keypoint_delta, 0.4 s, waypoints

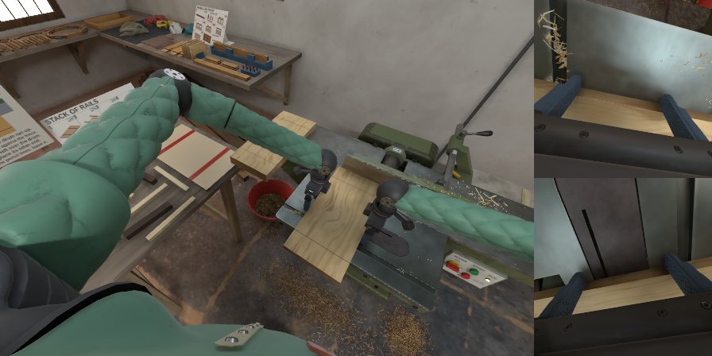R 372 731 387, 1 100 -1, -58 0 -81, 110. L 186 730 523, -1 100 0, 58 0 81, 110. Base. Head 16 49. Camera 1581, 0 76 65, 100 0 0

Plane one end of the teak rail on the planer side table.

R467500527494499501500500508 L474500520504499503499499495 B500500500 E499499
